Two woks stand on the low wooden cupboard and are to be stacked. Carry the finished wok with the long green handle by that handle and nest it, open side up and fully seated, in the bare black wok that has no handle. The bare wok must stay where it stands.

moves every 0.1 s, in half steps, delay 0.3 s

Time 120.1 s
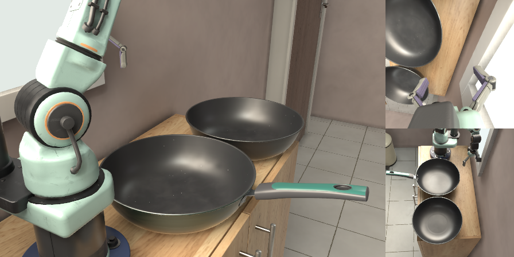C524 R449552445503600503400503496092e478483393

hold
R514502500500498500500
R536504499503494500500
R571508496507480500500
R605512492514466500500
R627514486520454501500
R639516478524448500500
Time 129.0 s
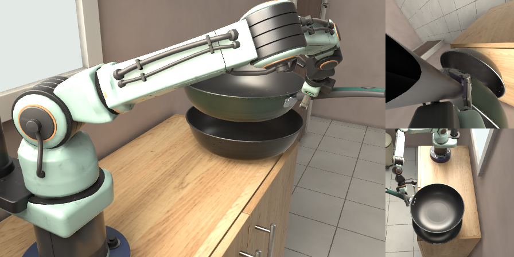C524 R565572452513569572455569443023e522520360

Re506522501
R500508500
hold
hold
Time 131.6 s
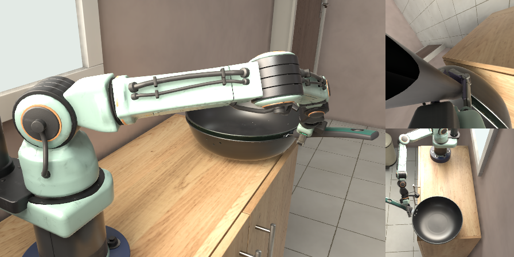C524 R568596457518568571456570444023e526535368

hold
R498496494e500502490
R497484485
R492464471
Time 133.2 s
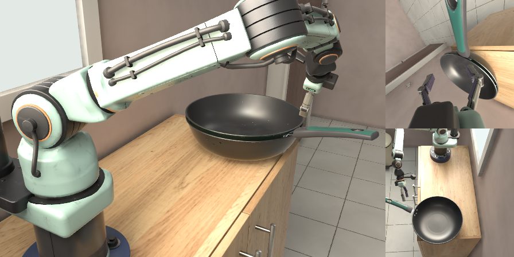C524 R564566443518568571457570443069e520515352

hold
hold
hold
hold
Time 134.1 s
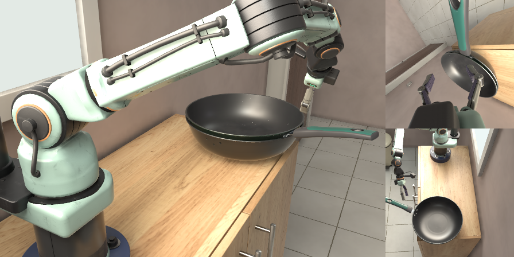C524 R564564442518568571457570443069e519514352

done
